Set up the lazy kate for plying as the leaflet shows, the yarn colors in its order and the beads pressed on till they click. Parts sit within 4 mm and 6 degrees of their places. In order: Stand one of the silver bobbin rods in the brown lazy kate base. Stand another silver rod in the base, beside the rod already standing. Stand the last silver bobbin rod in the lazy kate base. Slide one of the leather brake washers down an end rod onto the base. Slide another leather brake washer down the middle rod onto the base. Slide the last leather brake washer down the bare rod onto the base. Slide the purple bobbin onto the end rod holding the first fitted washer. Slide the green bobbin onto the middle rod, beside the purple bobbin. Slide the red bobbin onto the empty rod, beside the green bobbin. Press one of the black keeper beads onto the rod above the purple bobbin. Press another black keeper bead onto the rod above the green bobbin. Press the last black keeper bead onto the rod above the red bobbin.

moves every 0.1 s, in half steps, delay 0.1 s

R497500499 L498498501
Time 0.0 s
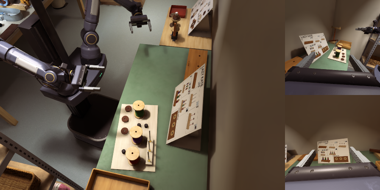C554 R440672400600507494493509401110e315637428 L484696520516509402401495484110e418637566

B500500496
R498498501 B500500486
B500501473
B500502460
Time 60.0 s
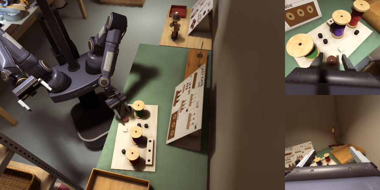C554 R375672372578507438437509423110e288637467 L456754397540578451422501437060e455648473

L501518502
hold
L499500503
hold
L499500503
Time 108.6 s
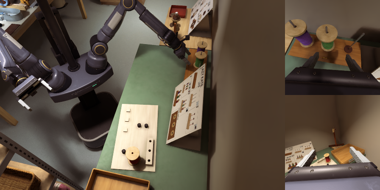C554 R375672372578507438437509423110e288637467 L561741497564576490484500401086e467651532

L391494464498512501500
L388496459500512500500
L392498452500512500500
L396498448500514500500
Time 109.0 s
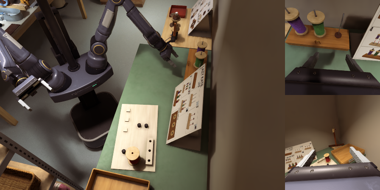C554 R375672372578507438437509423110e288637467 L541739491563576485477500403086e453639526

L401498440500514500500
L404498434498514501500
L409498429497514499500
L411496421499514498500
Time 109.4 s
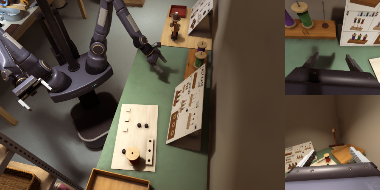C554 R375672372578507438437509423110e288637467 L516738477562576478467500406086e444634525

L419496419500514500500
L420496416500516500500
L424496416500516500500e534512491
L426494411500516500500
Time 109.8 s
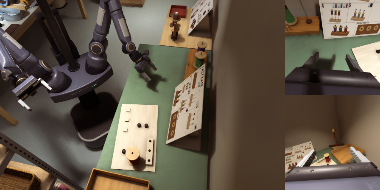C554 R375672372578507438437509423110e288637467 L498738459560575471457500410086e444634523

L429496409498516501500
L433496407497516499500
L434494406499516498500
L437494402500516500500
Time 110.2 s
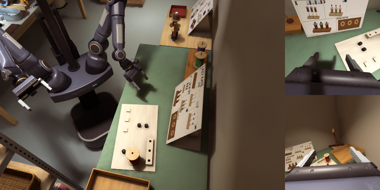C554 R375672372578507438437509423110e288637467 L483737439556575464446500416086e456639517

L441494402500514500500
L444496398497514499500e545542416
L450496397497514499500e535544414
L456494396499514498500e522540415
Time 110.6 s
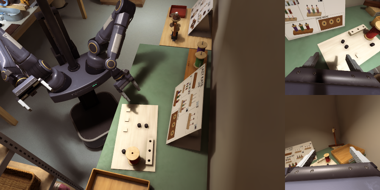C554 R375672372578507438437509423110e288637467 L470736418552574458438500422086e467647500

L461494391499516498500
L468494392499514498500
L479494391497512499500
L487494389498512501500
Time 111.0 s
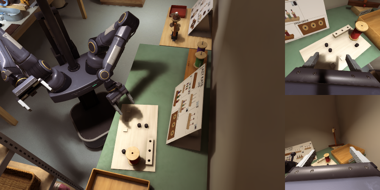C554 R375672372578507438437509423110e288637467 L462735394548574453430501429086e469656481

L497494387498512501500
L505494390497512499500
L511494387497512499500e488550433
L513496390499510498500e484554434
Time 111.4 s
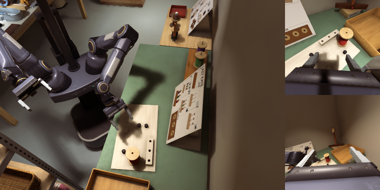C554 R375672372578507438437509423110e288637467 L461735369544574449424500435086e468665466

L515502398497508499500e481554437
L514508417497506499500
L513512445497504499500
L512514468
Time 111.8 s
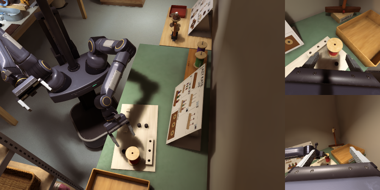C554 R375672372578507438437509423110e288636467 L463736348541574446420500440086e463676452

L509508488497502499500
hold
hold
hold
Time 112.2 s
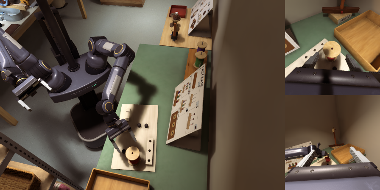C554 R375672372578507438437509422110e288636467 L465738343540573445419500441086e462679449

hold
hold
L502498504
L503498505
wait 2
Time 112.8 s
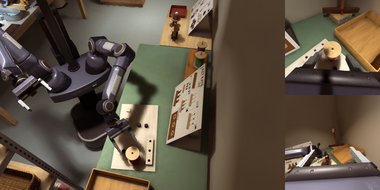C554 R375672372578507438437509422110e288636467 L465738343540573445419500441086e463679449

hold
L503512496
L508530489
L514550481
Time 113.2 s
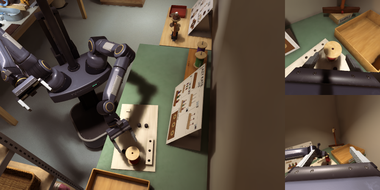C554 R375672372578507438437509422110e288636467 L466740343540573445419500441086e463680449

L519562476
L520564475
L518560479
L513544486
